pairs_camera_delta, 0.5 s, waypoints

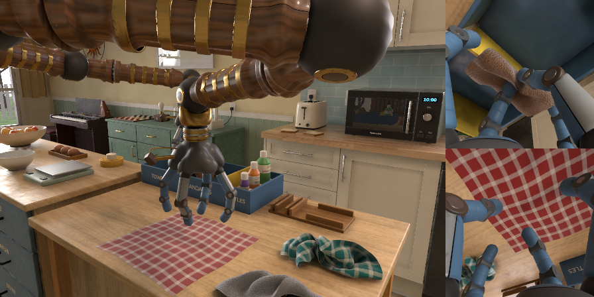R -62 153 797, 0 97 23, 37 -21 90, 44, tips 0 -47 179, 85 0 179, 0 17 179, -69 0 179. L -121 16 1289, 0 97 23, -80 -13 59, 5, tips 0 9 178, 83 0 179, 0 -16 180, -82 0 179. Base. Camera 437, 0 -97 -23

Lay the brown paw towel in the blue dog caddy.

R: position x=+0 y=+0 z=+0 grip=+1 thumb thumb_x=+0 thumb_y=+0 thumb_z=+0 index index_x=+0 index_y=+0 index_z=+0 middle middle_x=+0 middle_y=+0 middle_z=+0 ring ring_x=-1 ring_y=+0 ring_z=+0 | L: position x=-26 y=+19 z=+25 rotation rx=+0.0 ry=+0.0 rz=+0.2 grip=-5 thumb thumb_x=+0 thumb_y=-9 thumb_z=-6 index index_x=+0 index_y=+0 index_z=+0 middle middle_x=+0 middle_y=+13 middle_z=-7 ring ring_x=+0 ring_y=+0 ring_z=+0 | base forward=+0 left=+0 turn_left=+0.0
